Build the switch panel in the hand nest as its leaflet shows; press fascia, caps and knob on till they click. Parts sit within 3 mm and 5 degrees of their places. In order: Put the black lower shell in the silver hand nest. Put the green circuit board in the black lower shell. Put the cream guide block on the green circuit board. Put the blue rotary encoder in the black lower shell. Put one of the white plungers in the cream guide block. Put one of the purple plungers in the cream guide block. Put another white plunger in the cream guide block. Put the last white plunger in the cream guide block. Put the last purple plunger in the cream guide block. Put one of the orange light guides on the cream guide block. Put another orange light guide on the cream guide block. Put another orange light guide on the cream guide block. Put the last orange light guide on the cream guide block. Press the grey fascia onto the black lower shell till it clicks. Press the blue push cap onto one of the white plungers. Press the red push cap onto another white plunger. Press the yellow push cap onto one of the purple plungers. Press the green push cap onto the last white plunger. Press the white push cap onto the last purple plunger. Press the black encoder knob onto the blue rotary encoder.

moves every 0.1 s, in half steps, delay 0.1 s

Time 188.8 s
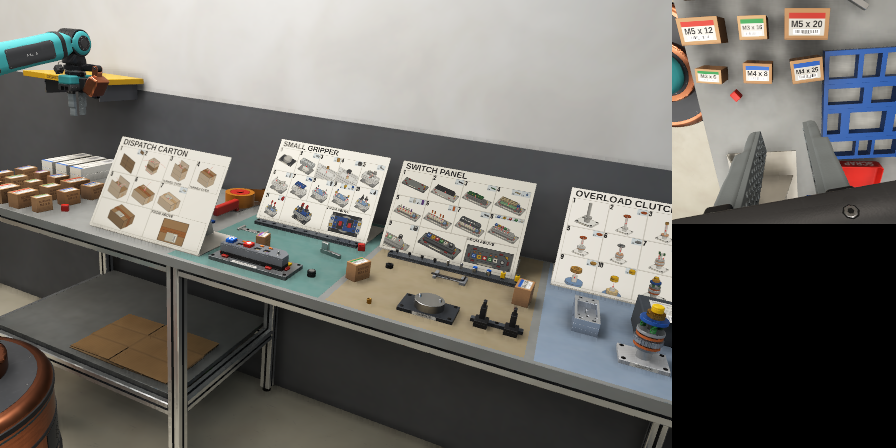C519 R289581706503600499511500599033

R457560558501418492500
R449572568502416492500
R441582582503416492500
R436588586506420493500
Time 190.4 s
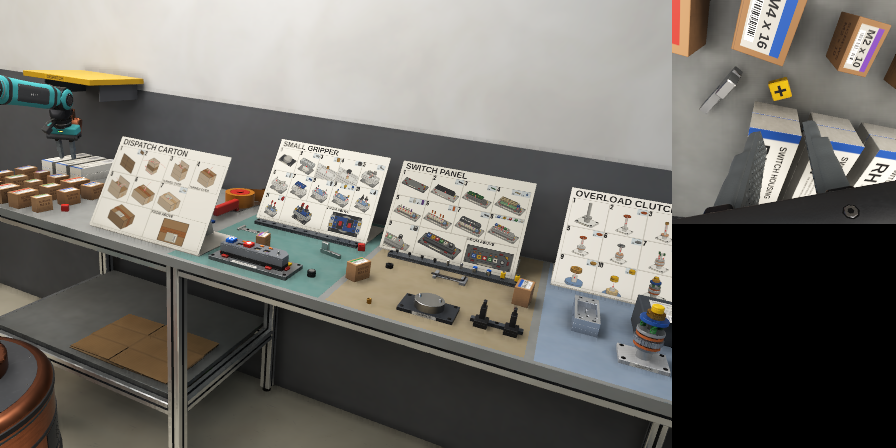C519 R255631753499598520400500493033

R500508498500498500500
hold
R502498498500500500500
hold
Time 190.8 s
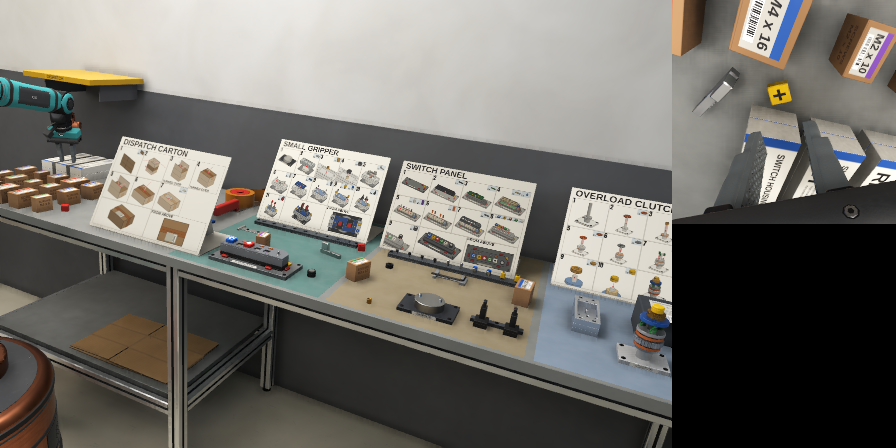C519 R255632753499598520400500493033

hold
hold
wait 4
R502508498
R502524498
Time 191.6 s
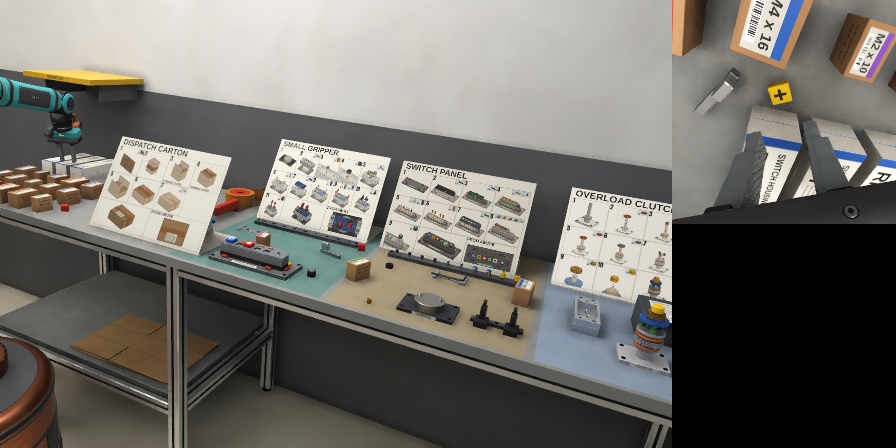C519 R255633753499598520400500493033

R502550498
R502572496
R500580496
R500572496
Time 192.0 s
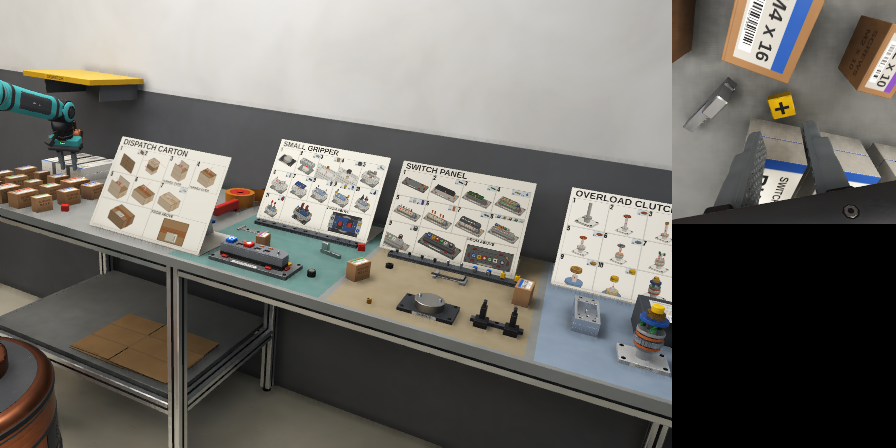C519 R256644753499598520400500493033

R500548498
R500526496
R502510496
R500504496
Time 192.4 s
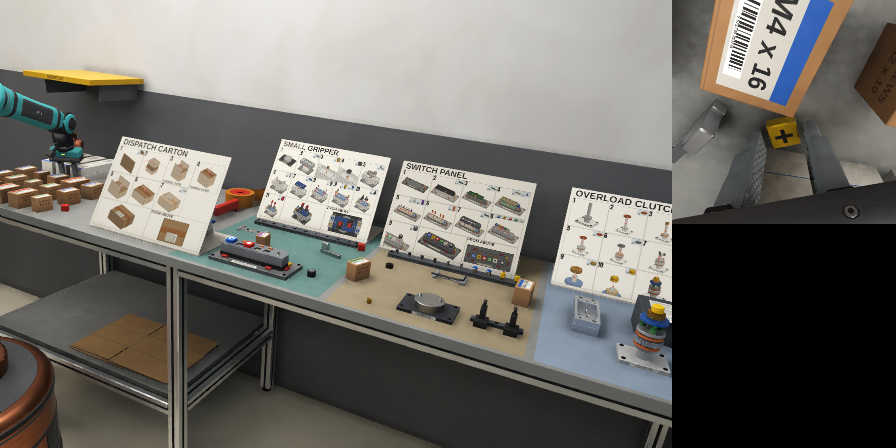C519 R255651753499598520400500493033

hold
hold
R500496498502500500467
hold
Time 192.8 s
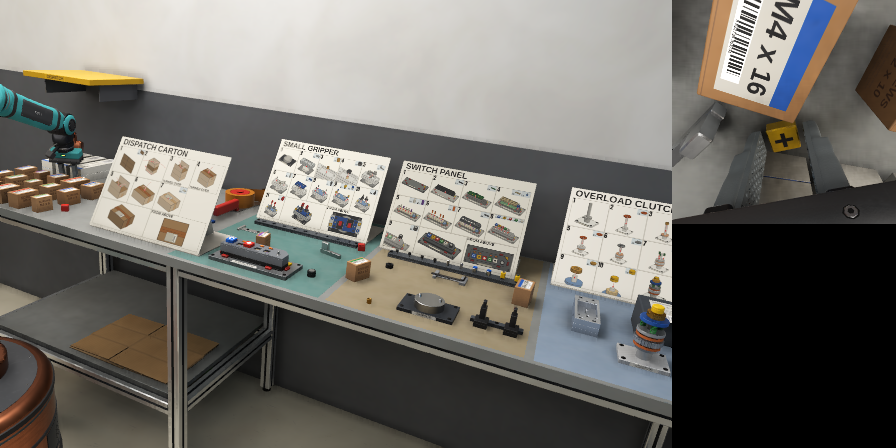C519 R255651753499598521400500493023

hold
hold
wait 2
R502486498
R502472498
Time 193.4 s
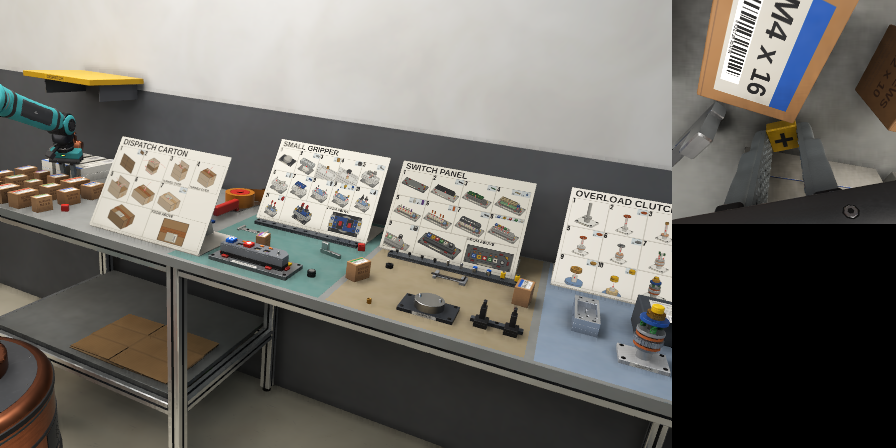C519 R255650753499598521400500493023

R502444498
R500424496
R500414496
R503422492500498500500
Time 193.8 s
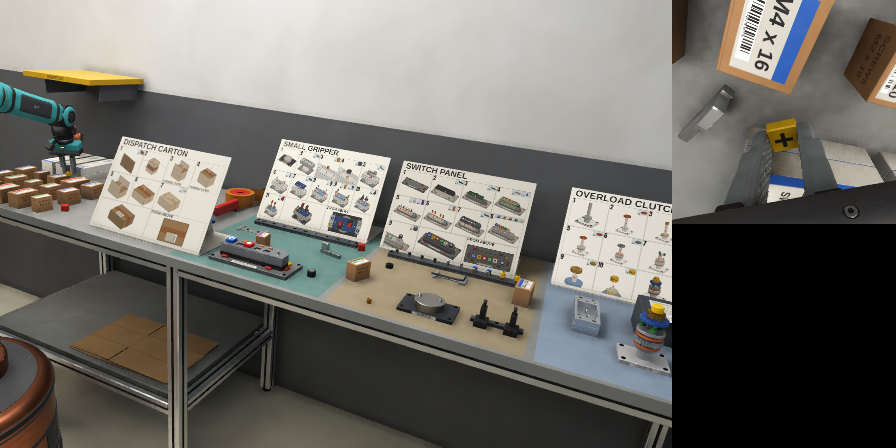C519 R255640753499598521400500493023

R514432475502494500500
R528440452504490500500
R543440423506486503500
R554442403504484500500
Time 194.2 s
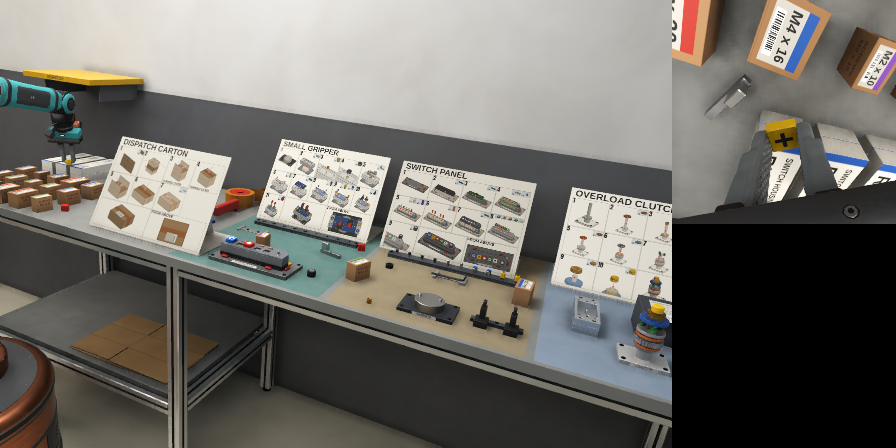C519 R259629746497597523401500488023

R562446391504484500500
R566450387502484500500
R565454384502484500500
R566458385502484500500
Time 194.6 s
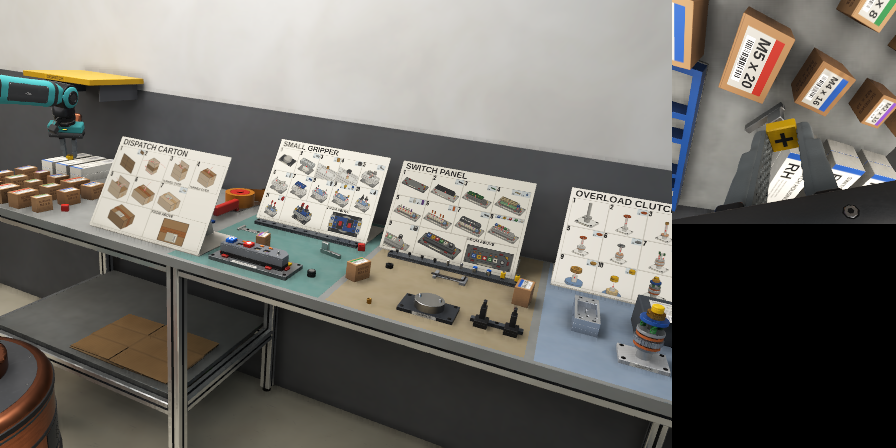C519 R270620727494597525403499477023

R568462384500484500500
R571464386500484500500
R572466385500484500500
R574470385501484498500
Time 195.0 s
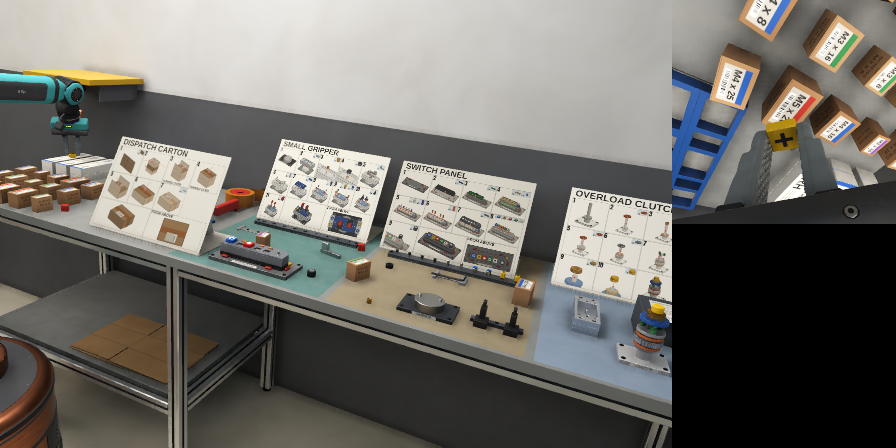C519 R283614707491596525405499468023

R575472386499484497500
R578476386498484499500
R581478388498484499500
R583478388498484499500
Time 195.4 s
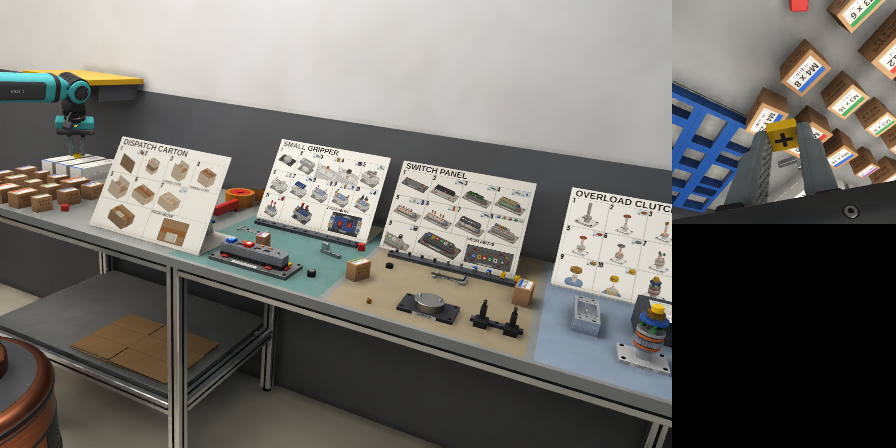C519 R296609687488596525409499458023

R584480389496484498500
R586482393496484498500
R590486396496486498500
R594488397497486498500
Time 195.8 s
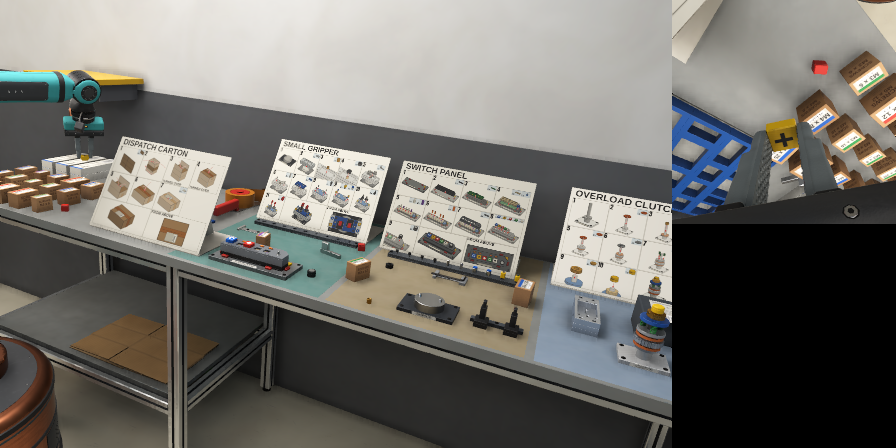C519 R311606668486596523414500449023

R597488397495486497500
R601490400495484497500
R604490405495486497500
R606490408497486498500
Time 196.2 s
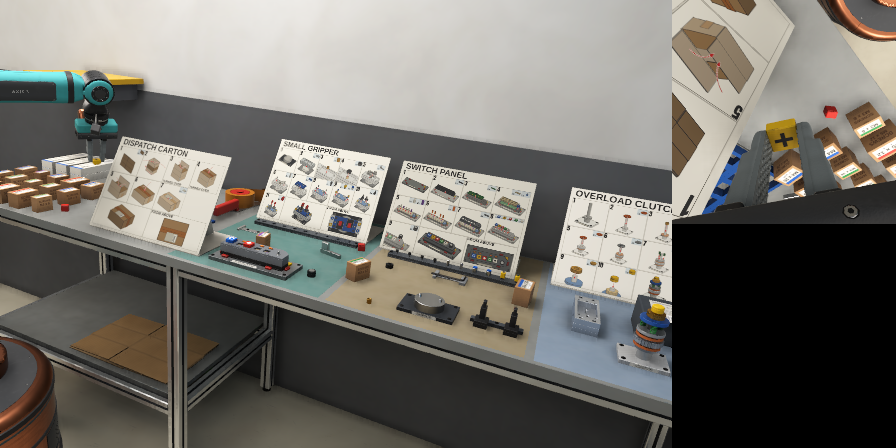C519 R329604650485597521419500442023

R608488410497486498500
R610490413497486498500
R613490418497486498500
R616492419497486497500
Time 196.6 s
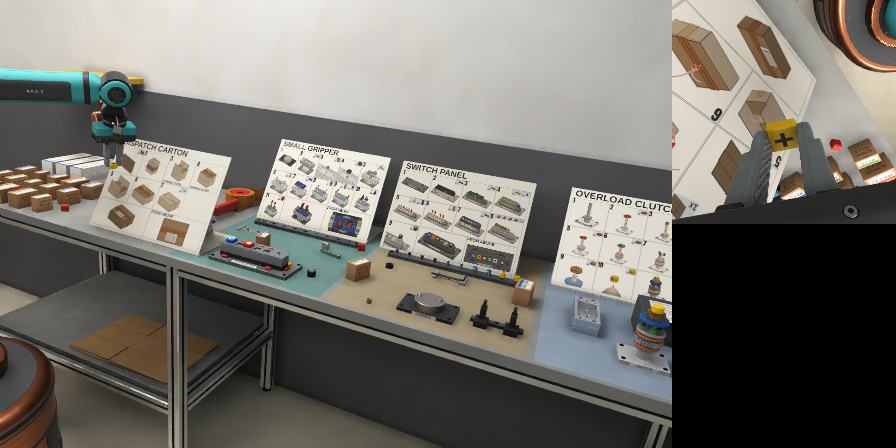C519 R348602635484597519424500435023

R619494423496486499500
R621496425496486499500
R621500430496486499500
R622504432497486497500
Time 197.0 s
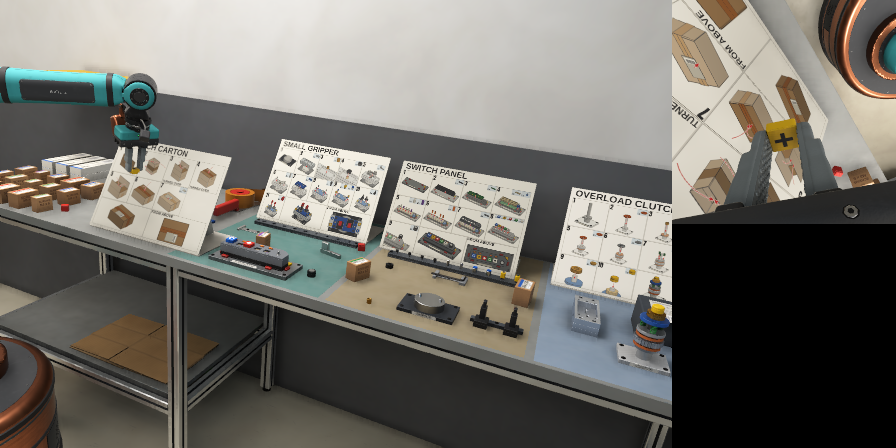C519 R369602622483597516430500428023

R622508436497486497500
R625512441499484499500
R625518445499484499500
R626526448499484498500
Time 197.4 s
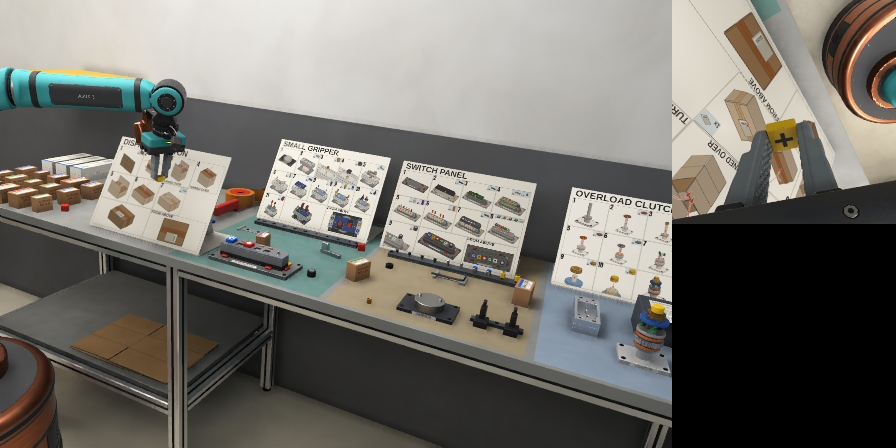C519 R391604611482597514437500422023

R624534454497484497500
R624540458498482497500
R623546462499482498500
R622552465499482498500
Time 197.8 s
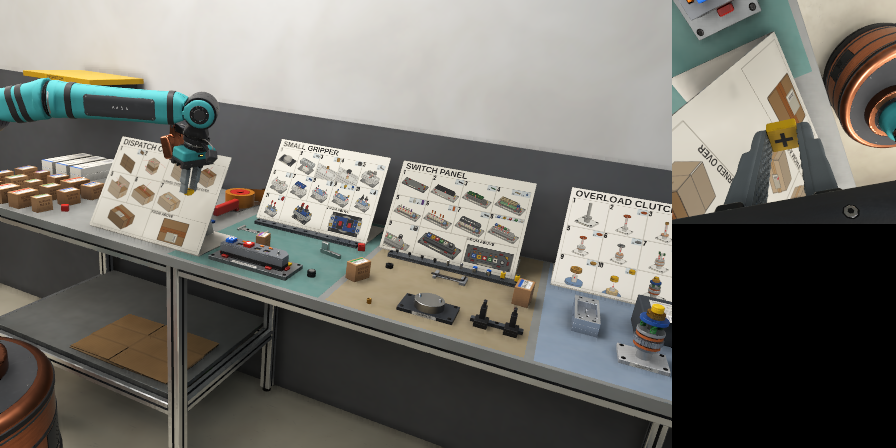C519 R413610603482598512446500416023

R619558471499482498500
R617562473499482498500
R611564476499484498500
R602564480499488498500
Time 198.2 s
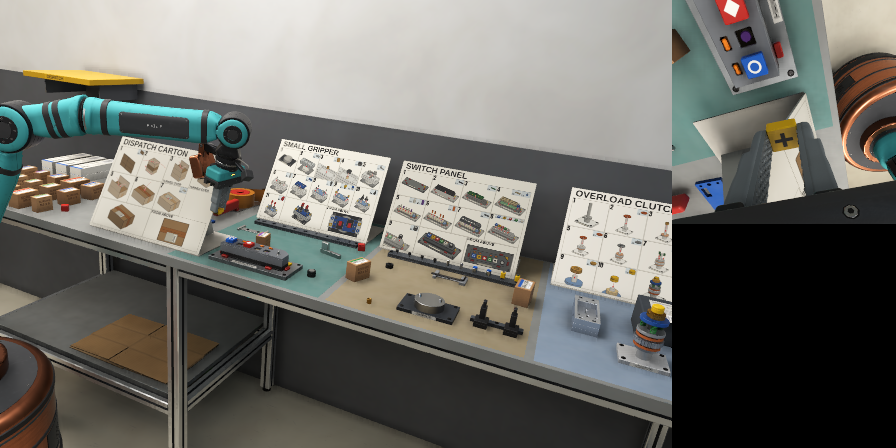C519 R437623598481598509456500410023

R581556487
R558546492
R531530495
R512516497
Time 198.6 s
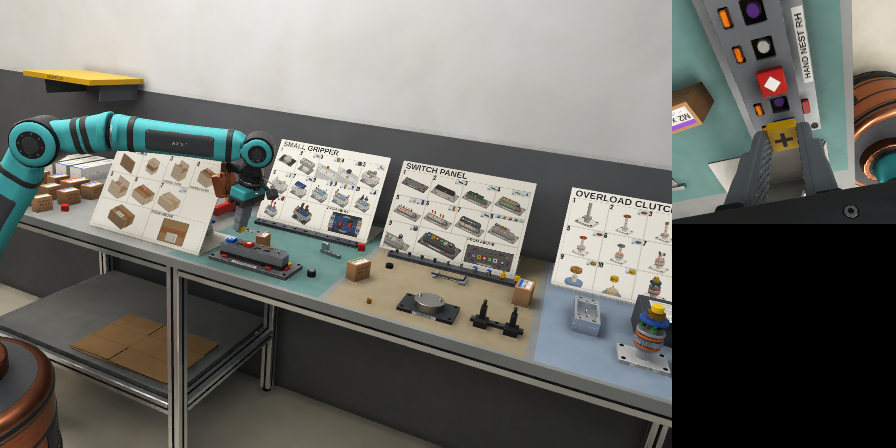C519 R447631597481598508458499409023

R500506500
hold
hold
hold
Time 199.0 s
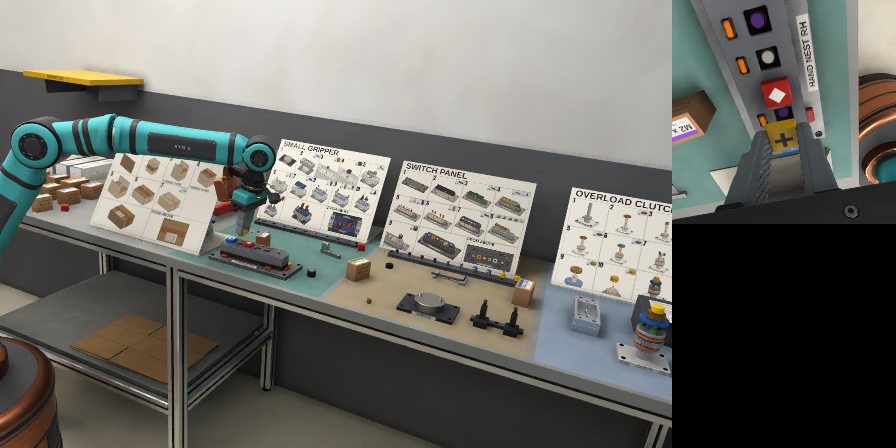C519 R448632597481598508458500409023

hold
hold
R496496500
hold
hold
R496496500
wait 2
R494500501
R491506500502498499500
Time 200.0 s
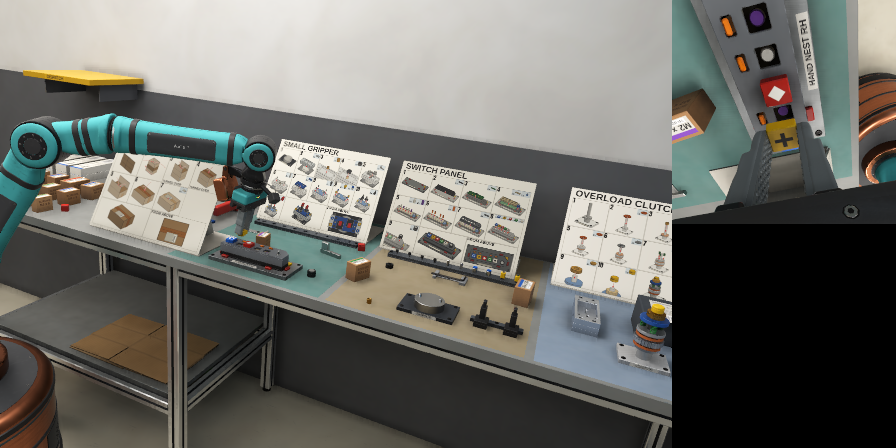C519 R447632597481598508458500409023

R491516500
R495524498
R497524499
R497518499
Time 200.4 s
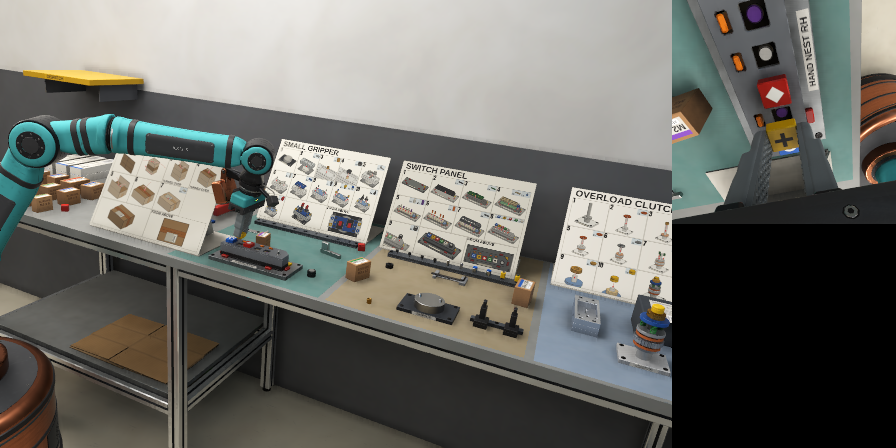C519 R446636597481598509459500409023

hold
hold
hold
R497500499
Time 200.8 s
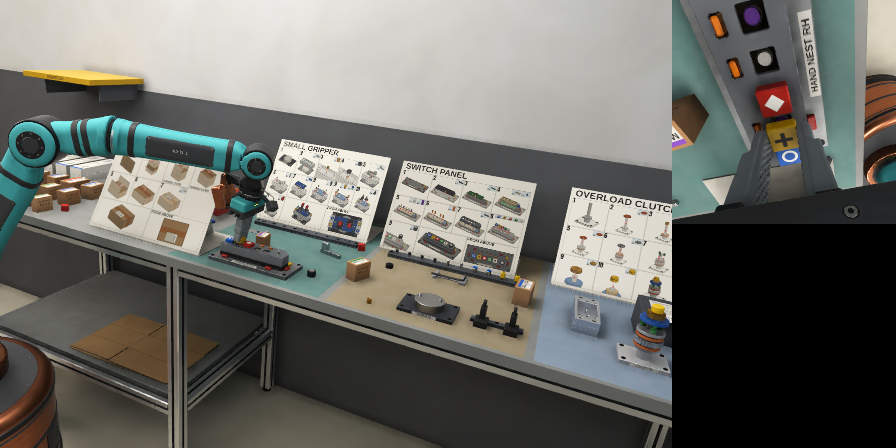C519 R446638597481598509459500409023

R497502499
R497508499
R497510499
R498512501
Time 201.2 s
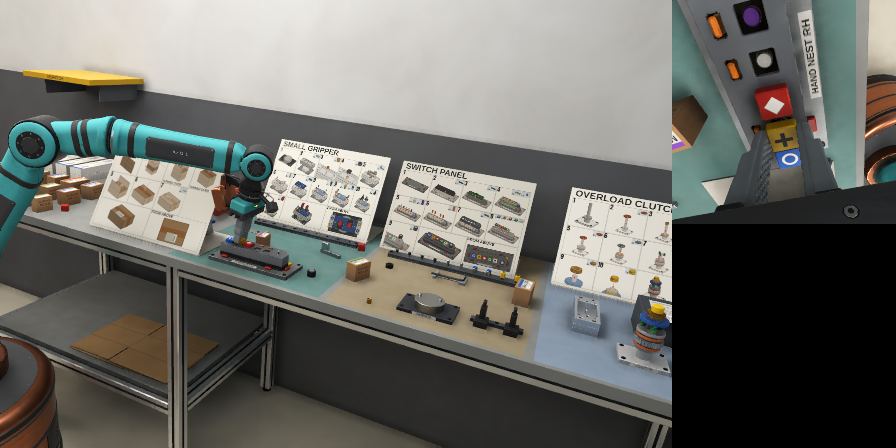C519 R446640597481598509459500409023

R498512501
R498512501
R497514499
R496514500
